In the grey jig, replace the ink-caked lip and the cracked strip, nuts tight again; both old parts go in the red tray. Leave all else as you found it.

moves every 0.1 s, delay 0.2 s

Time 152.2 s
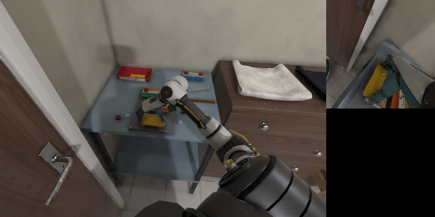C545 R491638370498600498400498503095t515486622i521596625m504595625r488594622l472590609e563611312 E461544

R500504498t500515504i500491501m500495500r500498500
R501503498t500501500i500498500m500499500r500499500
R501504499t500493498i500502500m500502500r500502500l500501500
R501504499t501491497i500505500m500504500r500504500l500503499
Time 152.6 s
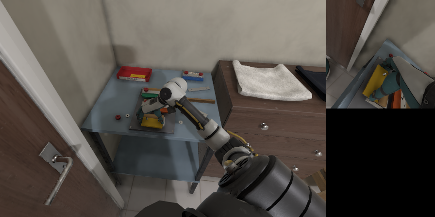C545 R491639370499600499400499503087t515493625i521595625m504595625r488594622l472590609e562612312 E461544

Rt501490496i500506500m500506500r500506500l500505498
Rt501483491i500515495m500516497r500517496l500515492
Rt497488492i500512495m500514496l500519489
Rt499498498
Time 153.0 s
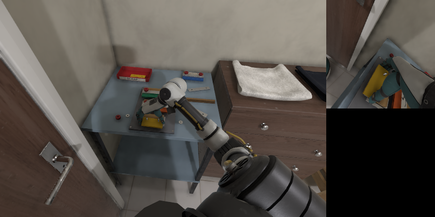C545 R491640370500600498400500503096t515485622i521601625m504599625r488598622l472592608e561612312 E461544

Rt501506503r499503499l499509494
Rt499507504l499503498
Rt500504502l499503498
Rt501501500r500501500
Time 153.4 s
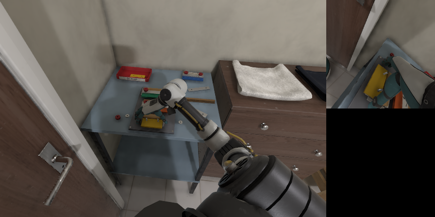C545 R491641370499600498400499503096t514478617i521612620m504613622r488613618l473608600e561612311 E461544

R500496499
R500493499
R500488499
R499483499
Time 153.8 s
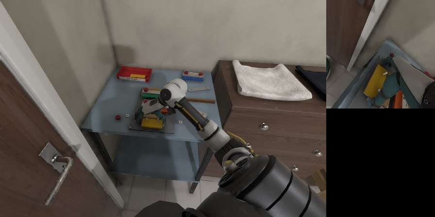C545 R491641370499600498400499503096t515482619i521613620m504613622r487614618l472611598e562612311 E461544

R499483499
R500487499
R500492499
hold
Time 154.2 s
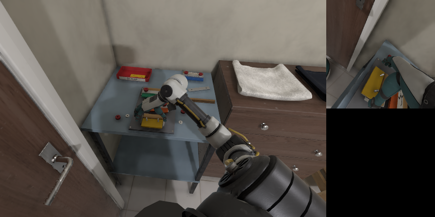C545 R491635370499600498400499503096t516482619i521613620m504613622r487614618l472611598e563610313 E461544

hold
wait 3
Rt500500501i499499501m500491501r500497501
Rt500502502i497496502m500462496r500479502l501491505
Rt499505503i495494503m501441477r501441488l504459508
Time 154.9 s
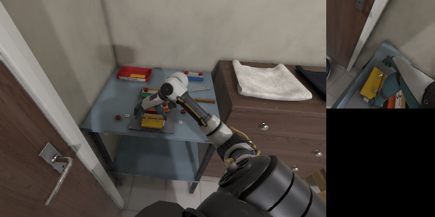C545 R491634370499600498400499503096t515482619i521613620m504612622r487614618l472611598e563609314 E461544

Rt500506503i496494503m502447456r502433457l507433486
Ri497496502m502471460r502456449l505444460
Rl504473457
Rm500498493l501496475
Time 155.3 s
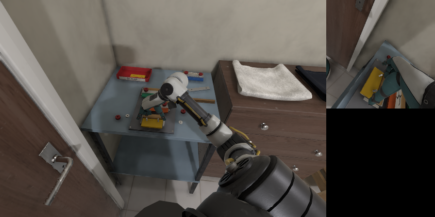C545 R491634370499600498400499503076t515486622i516607623m505547588r489544590l476551596e563609314 E461544

Rm500500497r501500496
R499497499m500500499
R500494499
R501490500500502500500t500507501i500493501r500500499
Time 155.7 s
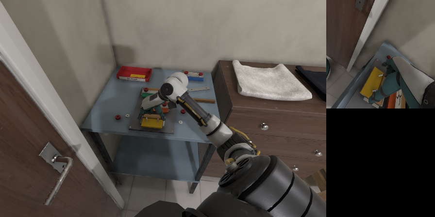C545 R491634370499600498400499503071t515488623i515603624m506544574r490540567l479539560e563609314 E461544

R506486504500509500500t500512501i500488501
R513485508501517501500t500513501i500489500
R521487513501527501500t500511497i500494498
R526490517501535501500t500511490i500492488
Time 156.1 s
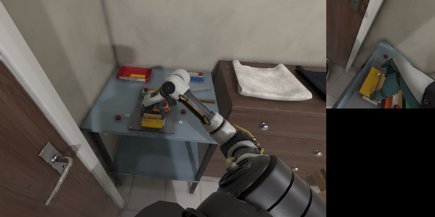C545 R493629372498600499401499512056t516497624i515593627m506544575r490540566l479539560e566607315 E461544

R529493520501540502500t500513483i500489482
R530494522501543502500t500510486i501490485
R530494522502543501500t499504496i500499499l500500499
R531495522502543500500t500503499i500498501m500500498r500500499
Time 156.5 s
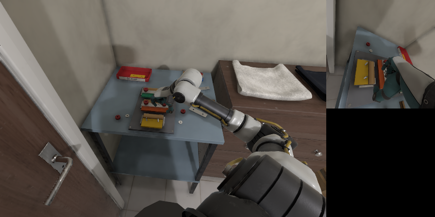C545 R504626380496600501421496561033t516514612i515579611m506544575r490540566l479539560e583595313 E461544

R534496521502544500500t501502498i501497498m501500500r499500500
R537498518502544500500i501498496
R542501513502542500500t500502498i500499498m500500501
R547503509502541499500i500499499
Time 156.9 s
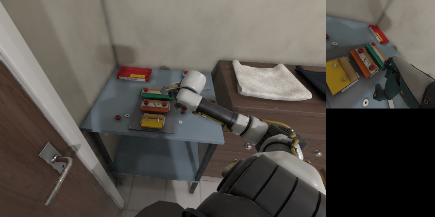C545 R519624390497600506473493596027t516518608i516575609m506543574r490540566l479539559e587593311 E461544

R552505506501540499500t500501500
R551507504501538499500
R544512502501532498500
R532517501500523499500
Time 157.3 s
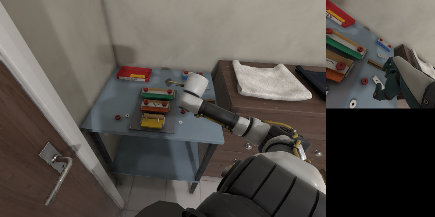C545 R539626394502600509531491595025t516519606i516575607m506543574r490540566l479539559e588592310 E461544

R518521500500514499500
R508522499500507499500
R502518498
R500511499
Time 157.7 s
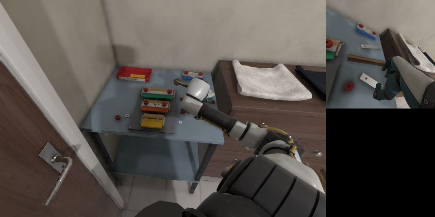C545 R551634395505599509557490581025t516519607i516574607m506544574r490540566l479539559e586597308 E461544

hold
hold
hold
hold
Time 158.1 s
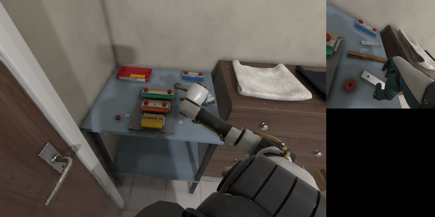C545 R552639395506599508558490581025t516519607i516574607m506544574r490540566l479539559e583602305 E461544

hold
R499503500
R499509500
R499516500
R499519500
R499518499
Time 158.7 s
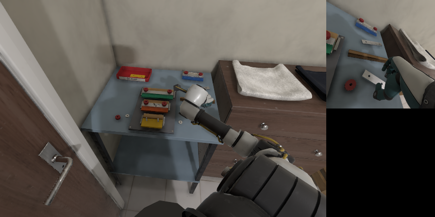C545 R552642395506599508558490581025t516519607i516574607m506544574r490540566l479539559e582604305 E461544

R499513499
R500508499
R500504500
R499501499500501500500
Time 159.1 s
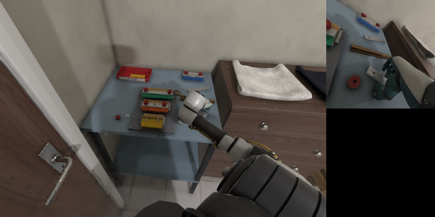C545 R552649395506599508558490581025t516519607i516574607m506544574r490540566l479539559e578609302 E461544

R499499499t501500500
hold
Rt501504500i501495500
hold
Ri500495500
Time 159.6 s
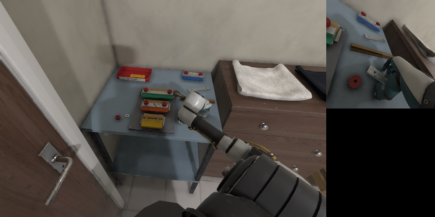C545 R552650395506599508559490580024t516520606i516574607m506544574r490540566l479539559e577610302 E461544

Rt500503500i500495500
Ri500495500
Rt500502500i500495500
Rt501503500i501495500
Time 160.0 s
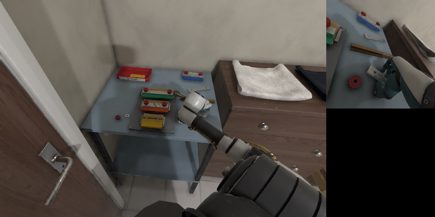C545 R552650395506599508559490580017t517524606i517568607m506543574r490540566l479539559e577610302 E461544

Rt501503500i501495500
Rt500500499i500499500
Rt500503498i501496498m500500498r500501498l500501499
Rt500507497i501494496m500500497r501500497l501500497
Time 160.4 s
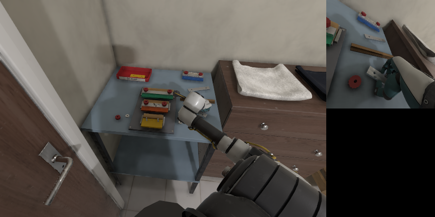C545 R552650395506599508559490580012t517526607i518563608m506543574r490540566l479539559e577610302 E461544

Rt500508497i501492496m500500497l501501497
Rt500509497i501490496m500500497r500500497
Rt500508497m500500497r500500497l501501498
Rm500500497r500500497l500500498
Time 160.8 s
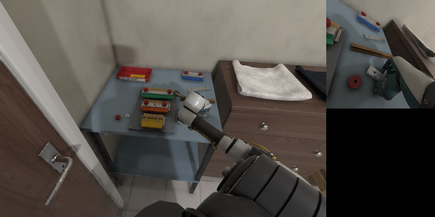C545 R552650395506599508559490580012t517528606i518564608m506544571r490540563l479540556e577610302 E461544

Rm500500497r500500497l500500498
hold
Rm500500497r500501497l500501498
R500498500
R500496500m500500497l500501498
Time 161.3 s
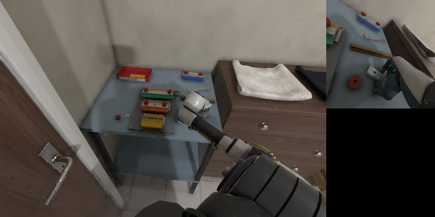C545 R552650395506599508559490580011t517528607i517564608m506544567r490540559l479540554e577610302 E461544

R499492499m500501498r499501499
R499485499
R499477499
R499471499i502490495m500501499r500502499
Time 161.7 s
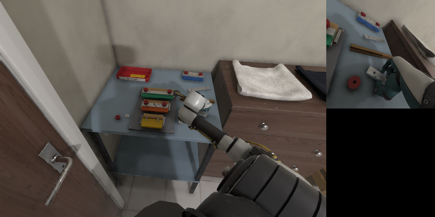C545 R552649395506599508559490580012t517528607i517564608m506544564r490541557l478541552e578609302 E461544

R498467499
R497466498500499500500
R489469496500497500500
R480474493500495500500
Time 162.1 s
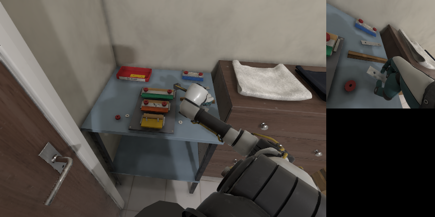C545 R552638395506599509559490580012t517528607i518564608m506545563r490543556l478541551e583602306 E461544

R466481489500492500500
R455486486500489500500
R448491484500488500500
R445493483500487499500
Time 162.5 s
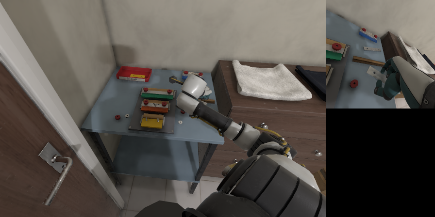C545 R543627392505599509553490584012t517528607i518564608m506545563r490543556l478541551e580602308 E461544

R445497483500486499500
R445500482500486500500
R446503482500487500500
R447504483500487500500
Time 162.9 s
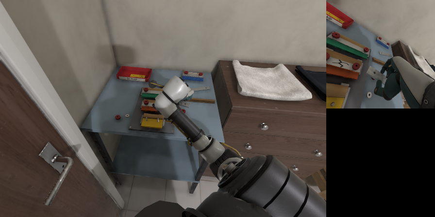C545 R521625385504599510535489593012t517528607i518564608m506545562r490543556l478541551e554620303 E461544

R453506485500488500500
R462508487500490500500
R476507491500494501500
R488504495500497501500
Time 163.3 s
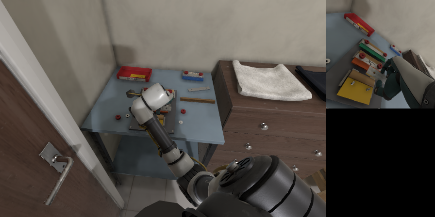C545 R499627379502599510517489598012t517528607i518564608m506545562r490543556l478541551e529627294 E461544

R495502497
hold
hold
hold
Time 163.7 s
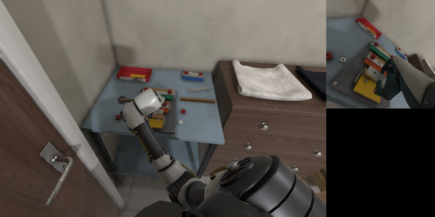C545 R492630377501599510511490599012t517528607i518564608m506545562r490543556l478541551e522628289 E461544

hold
R500501497
R500504496
R500509494500500501500
R500511493
R500510493
